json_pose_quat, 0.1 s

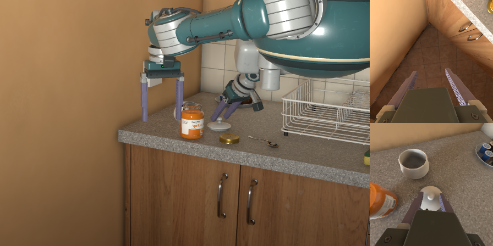R 396 -457 41, 56 -29 -77, -46 -89 0, 42. L 377 -25 147, 0 0 -100, -72 -69 0, 74. Camera -271 1190 526, 42 -87 -28, -90 -44 3
{"right": {"position": [0.396, -0.457, 0.041], "rotation": [0.080, 0.915, -0.221, 0.327], "gripper": 0.042}, "left": {"position": [0.377, -0.025, 0.147], "rotation": [0.003, 0.919, -0.394, 0.000], "gripper": 0.074}}

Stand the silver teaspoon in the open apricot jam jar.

{"right": {"position": [0.385, -0.452, 0.073], "rotation": [0.078, 0.916, -0.222, 0.325]}}
